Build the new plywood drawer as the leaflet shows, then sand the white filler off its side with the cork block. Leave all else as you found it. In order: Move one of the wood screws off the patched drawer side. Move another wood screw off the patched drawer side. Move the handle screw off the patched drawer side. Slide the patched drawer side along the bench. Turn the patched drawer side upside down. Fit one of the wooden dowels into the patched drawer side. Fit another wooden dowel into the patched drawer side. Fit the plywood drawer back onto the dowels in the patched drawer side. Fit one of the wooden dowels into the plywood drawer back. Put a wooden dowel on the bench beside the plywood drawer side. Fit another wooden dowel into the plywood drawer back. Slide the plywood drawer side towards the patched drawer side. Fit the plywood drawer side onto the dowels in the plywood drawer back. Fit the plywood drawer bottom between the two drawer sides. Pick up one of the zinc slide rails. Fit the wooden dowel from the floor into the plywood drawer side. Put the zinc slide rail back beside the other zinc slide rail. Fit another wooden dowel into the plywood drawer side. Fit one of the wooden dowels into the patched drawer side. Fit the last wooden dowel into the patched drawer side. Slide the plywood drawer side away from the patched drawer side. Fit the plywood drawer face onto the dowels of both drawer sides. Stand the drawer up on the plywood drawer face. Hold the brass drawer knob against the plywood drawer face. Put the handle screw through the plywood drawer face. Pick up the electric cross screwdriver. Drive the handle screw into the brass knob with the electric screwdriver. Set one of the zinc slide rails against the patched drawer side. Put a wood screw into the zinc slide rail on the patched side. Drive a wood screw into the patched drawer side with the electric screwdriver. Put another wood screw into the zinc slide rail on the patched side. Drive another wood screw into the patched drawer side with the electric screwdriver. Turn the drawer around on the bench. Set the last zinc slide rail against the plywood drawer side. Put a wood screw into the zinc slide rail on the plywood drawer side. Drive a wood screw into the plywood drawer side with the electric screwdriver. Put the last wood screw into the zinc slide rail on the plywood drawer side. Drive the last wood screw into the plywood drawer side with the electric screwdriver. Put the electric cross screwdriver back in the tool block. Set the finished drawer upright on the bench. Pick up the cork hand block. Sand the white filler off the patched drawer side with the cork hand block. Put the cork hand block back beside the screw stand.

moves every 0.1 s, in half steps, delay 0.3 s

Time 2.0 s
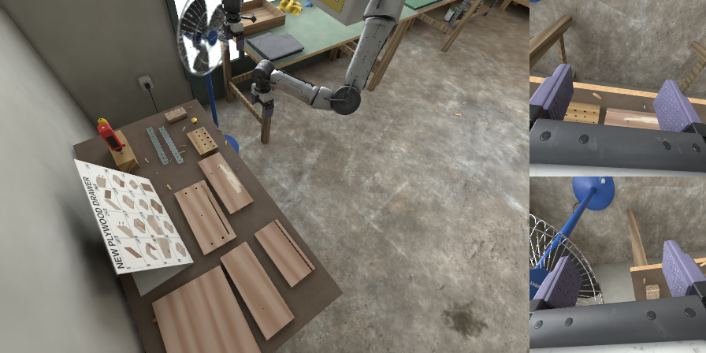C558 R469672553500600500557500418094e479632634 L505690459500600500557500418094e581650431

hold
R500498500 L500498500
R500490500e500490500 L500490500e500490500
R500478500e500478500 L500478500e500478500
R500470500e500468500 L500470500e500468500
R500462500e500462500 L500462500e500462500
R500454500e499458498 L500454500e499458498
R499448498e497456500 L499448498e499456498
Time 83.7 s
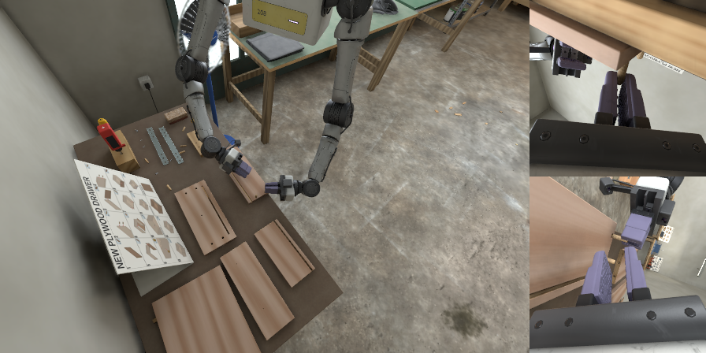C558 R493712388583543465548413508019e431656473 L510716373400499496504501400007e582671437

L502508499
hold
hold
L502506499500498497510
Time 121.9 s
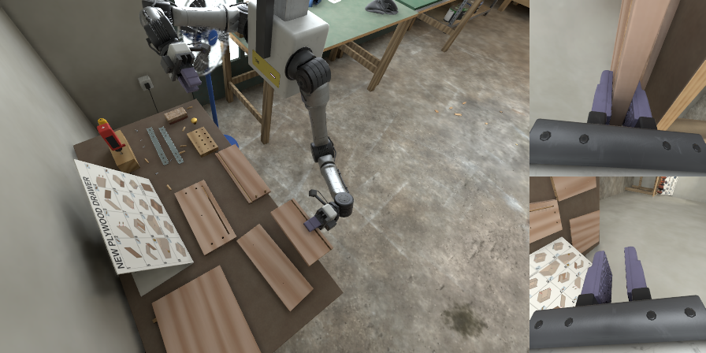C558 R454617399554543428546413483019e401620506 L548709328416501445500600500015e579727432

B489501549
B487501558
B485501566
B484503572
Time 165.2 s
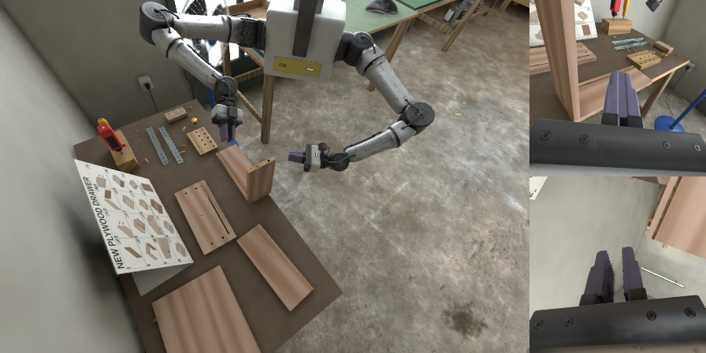C558 R474660387508541409580551530014e410611472 L531683390401500511511500599000e647656418

R436566545536466546500e474532546
R441582541535462544500e478544534
R441584541535458541500e480550530
R439584542536456538500e485548523
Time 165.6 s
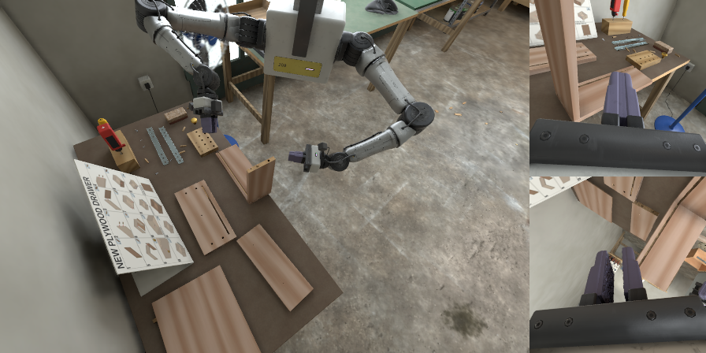C558 R457666399507564424550564558014e401612491 L531683390401500511511500599000e647656418

R440582544536454536500e485550523
R442582543536450533500e487552519
R442582543536450528500e492544513
R442580545537448523500e496530508
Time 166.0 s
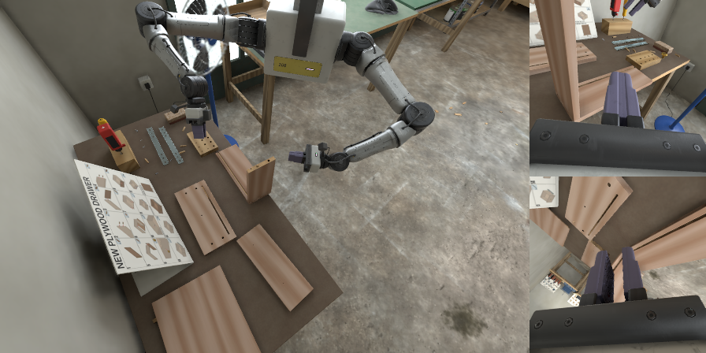C558 R444683408505583445510554583014e397622497 L531683390401500511511500599000e647656418

R442578545537446520500e499526498
R440578544537446517500e500524493
R442578543535446514500
R452564536529454509500
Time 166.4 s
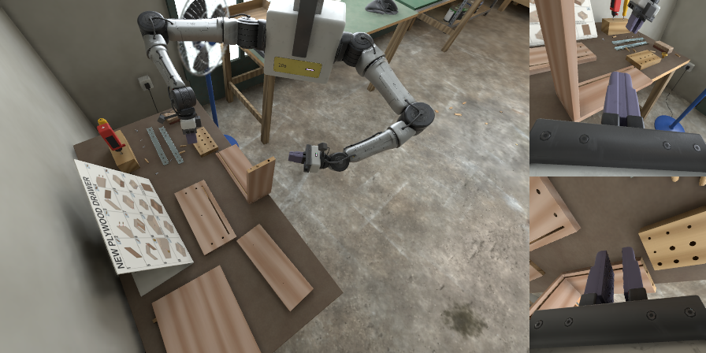C558 R432701417504596472468528590014e395631500 L531683390401500511511500599000e647657418

R466546528522466506500
R481524514512482503500
R494508505506494501500
hold
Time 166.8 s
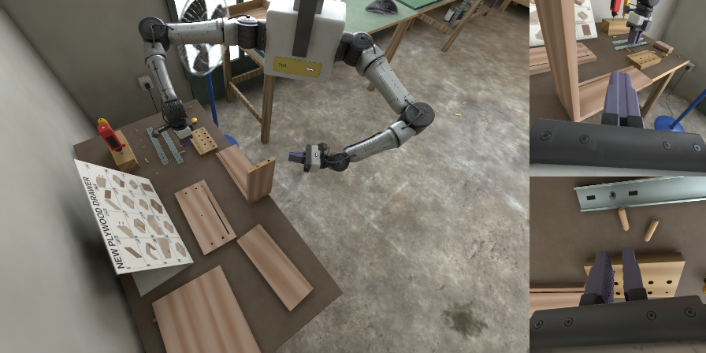C558 R420716426501600496436504577014e395636499 L531683390401500511511500599000e647657418

hold
R499520498
R499538498500498503500e503522490 Le500498500
R499542498
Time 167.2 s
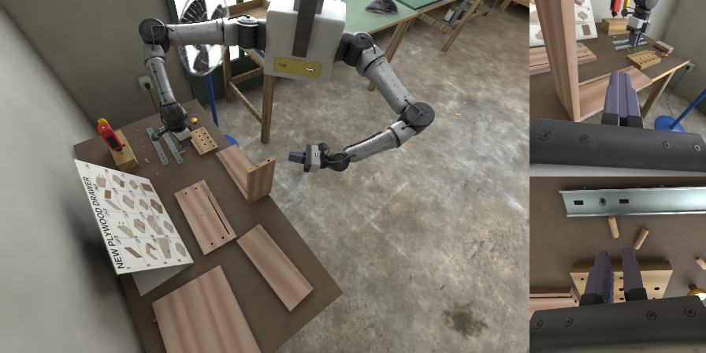C558 R419718427501600500432500573014e395636497 L531683390401500511511500599000e647657418

R499536498
R499530498
R500524500
R500514500
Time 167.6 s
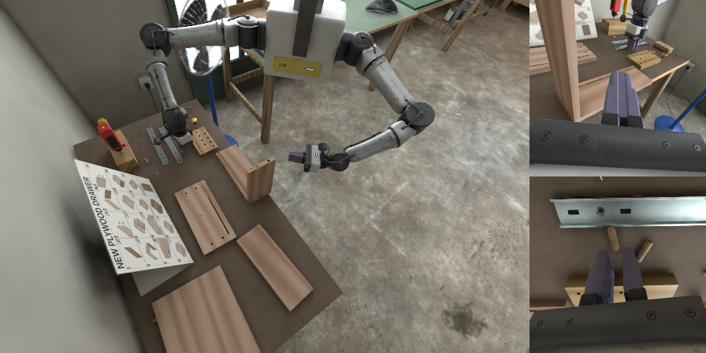C558 R419725426499600500431500573014e396640495 L531683390401500511511500599000e647656418

hold
R500502500500500500486
hold
hold
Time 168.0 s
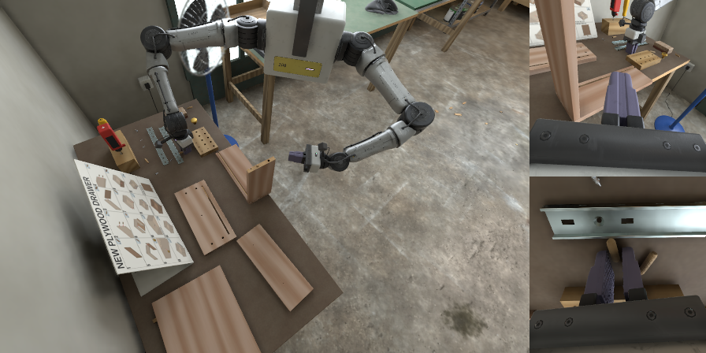C558 R419729426500600500431500573014e396641494 L531683390401500511511500599000e647656418

hold
hold
hold
hold
hold
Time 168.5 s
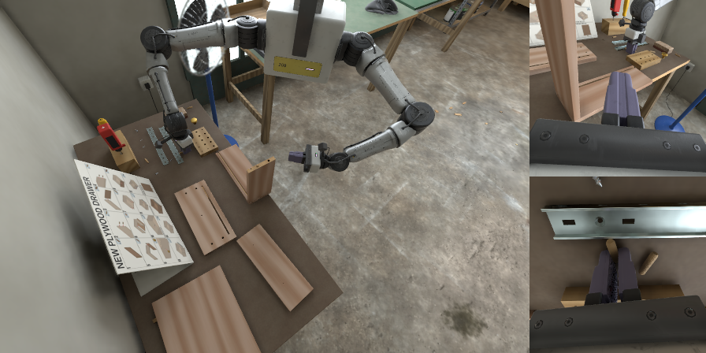C558 R419729426500600500431500573006e396641494 L531683390401500511511500599000e647656418

R500490503 L538500494
R501476502 L577500486
R515458494495506494500 L596500482
R532448486492514486500 L588500485e550478531
R553444474487528475500 L553500491
R574444463481540464500 L516500495
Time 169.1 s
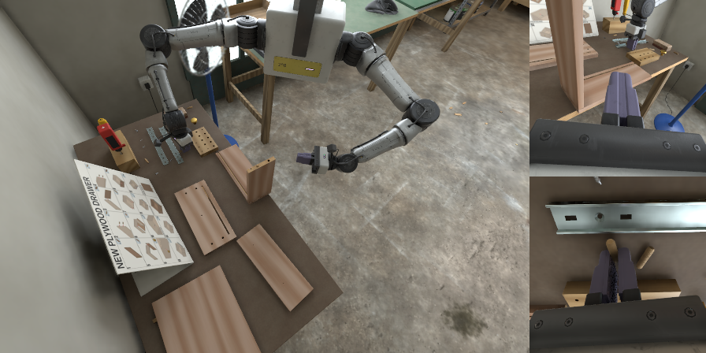C558 R419725426500600500432500573006e396641495 L541683388401500510510500599000e652655420

R585444457478544457500e497496510
R587444456477546455500e499496506
R588444455475548456500e500496503
R588442455475546456500
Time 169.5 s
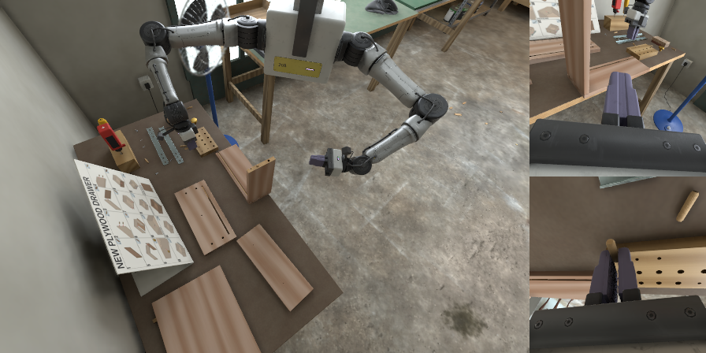C558 R432713420519597486452522585006e395639498 L551683386401500511511500599000e659652425

R586440454475546456500
R583442454476546458500
R580446456478544459500e504516482 Le500500500
R578448460478542459500e507542482
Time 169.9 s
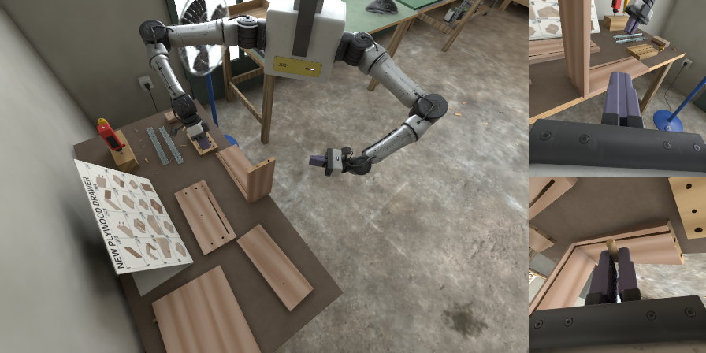C558 R450701411539583460494546589006e395638498 L551683386401500511511500599000e659652425

R576448462479542461500e509564478
R573446461477542462500e516574468
R574444458476544461500e526578454
R577442456476546458500
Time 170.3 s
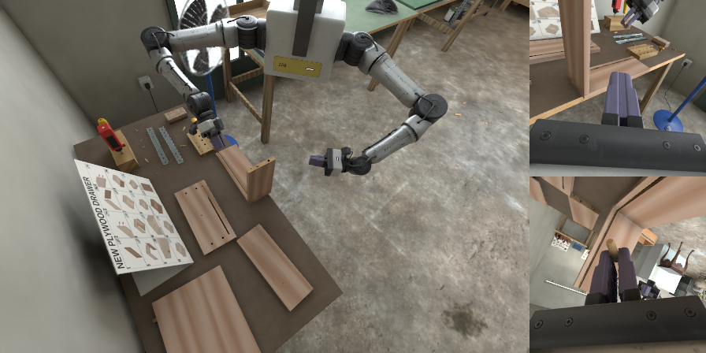C558 R467689402543562435536554576006e396643495 L551683386401500511511500599000e659652425

R577440456475548456500
R578440458474548455500
R576440459475548456500
R576440459475548456500
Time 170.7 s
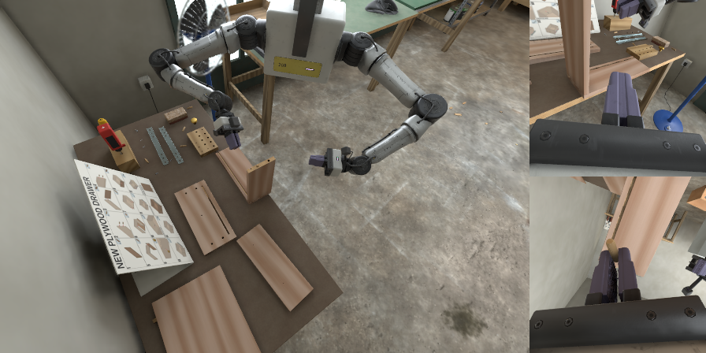C558 R483677393533538414572549549006e402659485 L551683386401500511511500599000e659652425

R576442459475548456500e631574401
R576444462476548458500e643558405
R564454463480542465500e634540422
R547472466485532473500e604524446
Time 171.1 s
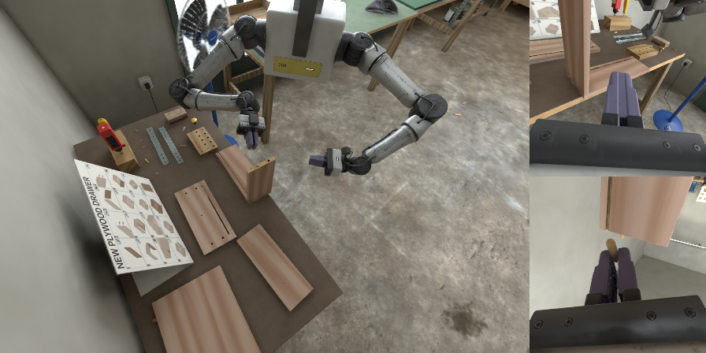C558 R497666385513516402594529517006e421679466 L551683386401500511511500599000e659652425

R525488467491518484500
R507504465
R497510472
R497506485500500500500
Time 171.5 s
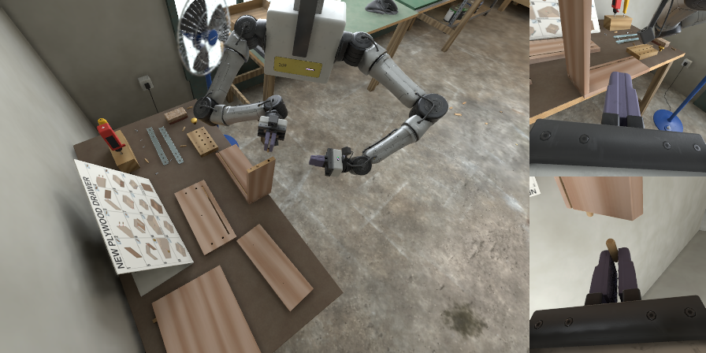C558 R511656376483501401599501483006e447688450 L551683386401500511511500599000e659652425

hold
hold
hold
R500502503496500501500
